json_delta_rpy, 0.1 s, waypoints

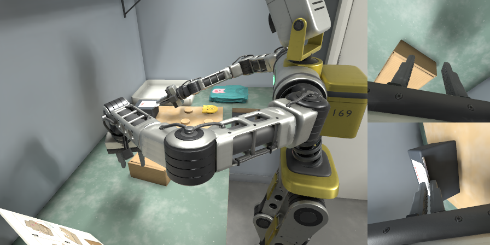R 659 -309 98, 90 14 -41, -40 -6 -91, 7. L 508 246 162, 8 -19 -98, 94 35 0, 50. Base. Camera 142 763 643, 29 -82 -50, -95 -30 -6

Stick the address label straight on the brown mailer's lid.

{"right": {"position": {"x": -1.7, "y": -0.8, "z": -1.8}, "rotation": {"roll": 0.3, "pitch": 0.6, "yaw": -0.1}, "grip": 0.00}, "left": {"position": {"x": -0.4, "y": 0.0, "z": 0.5}, "rotation": {"roll": -0.4, "pitch": 0.2, "yaw": -0.4}}}
